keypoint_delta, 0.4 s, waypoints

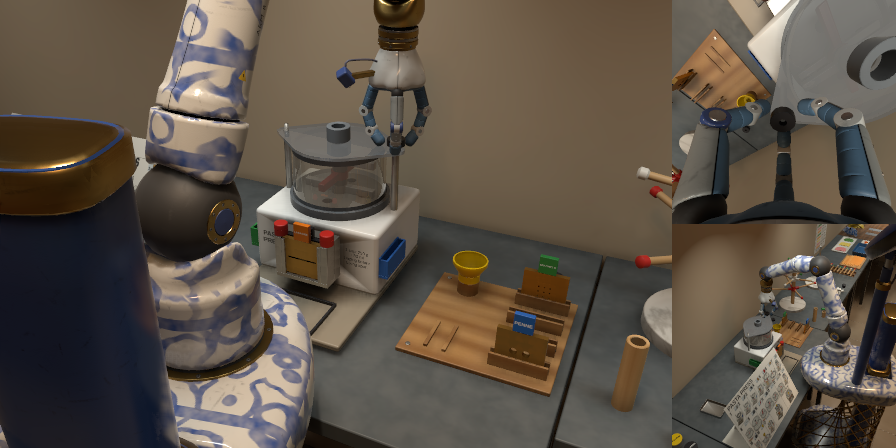R 88 394 991, 0 100 0, 5 0 100, 37, tips 0 -26 146, 23 13 147, -23 13 147. Base. Camera 654, -1 48 88, 100 2 0

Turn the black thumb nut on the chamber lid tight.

R501500500549499516450499482t500500500i500500500m500500500 B500500500
